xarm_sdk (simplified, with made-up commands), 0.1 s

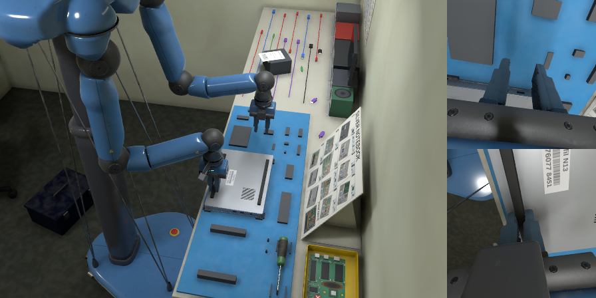R 352 -88 47, 0 0 -100, 100 -1 0, 12. L 478 216 90, 0 0 -100, 100 0 0, 32. Base. Camera 624 -1194 1259, -15 73 -67, 98 20 -1
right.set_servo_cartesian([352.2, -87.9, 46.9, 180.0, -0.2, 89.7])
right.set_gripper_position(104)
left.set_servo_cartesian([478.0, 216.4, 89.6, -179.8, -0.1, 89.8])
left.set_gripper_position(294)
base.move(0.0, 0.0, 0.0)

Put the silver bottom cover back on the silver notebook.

right.set_servo_cartesian([352.3, -87.8, 48.7, 179.9, -0.1, 89.7])
right.set_gripper_position(59)
left.set_servo_cartesian([477.3, 216.5, 89.9, -179.9, -0.1, 89.8])
base.move(-0.1, -0.2, 0.0)
